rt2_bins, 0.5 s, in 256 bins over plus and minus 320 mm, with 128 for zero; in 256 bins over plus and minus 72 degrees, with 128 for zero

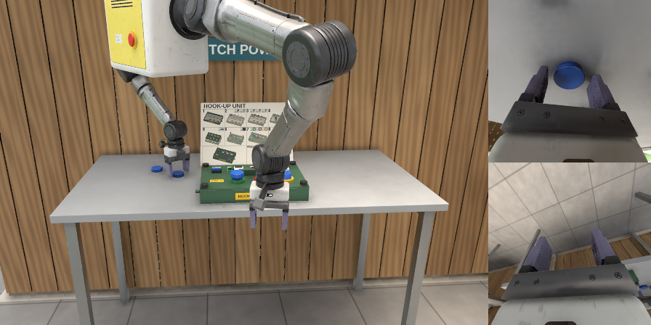R 94 -410 133, 0 0 -100, -73 68 0, 67. L 214 338 26, 0 0 -100, 100 2 0, 67. Base. Camera -502 -1114 614, 56 76 -33, 81 -59 0

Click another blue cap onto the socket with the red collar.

0 128 128 128 128 128 128 72 128 128 124 128 128 128 181 128 128 128
